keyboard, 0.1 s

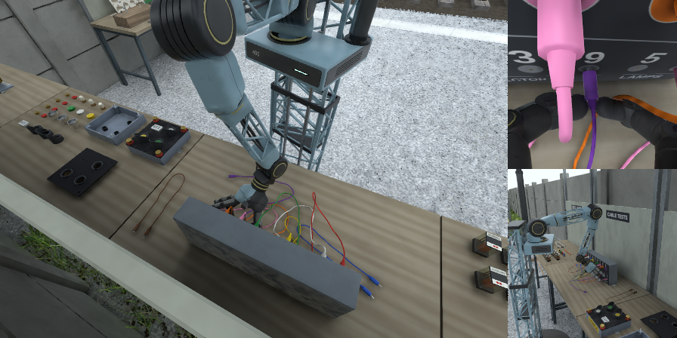R -85 803 371, -46 77 -44, -82 -17 55, 6, tips 0 -16 158, 30 122 159, 0 13 160, -30 125 156. Camera 855, -2 78 62, 100 3 0

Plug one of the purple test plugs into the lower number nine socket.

> x5 thumb 0 -4 0 middle 0 -2 0
